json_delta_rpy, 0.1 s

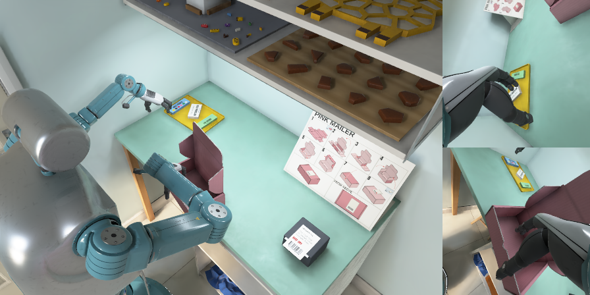R 398 33 915, -10 -11 -99, 90 41 -13, 96, tips 15 -10 124, 21 99 126, 4 103 125. L 610 418 938, 21 23 -95, -72 70 1, 72, tips 15 -3 124, 21 -90 126, 4 -90 125. Base. Camera 4 -687 1962, 46 51 -73, 73 -69 -3

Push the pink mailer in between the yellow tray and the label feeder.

{"right": {"position": {"x": -4.5, "y": 2.0, "z": 0.2}, "rotation": {"roll": -1.2, "pitch": -2.4, "yaw": 4.9}}}
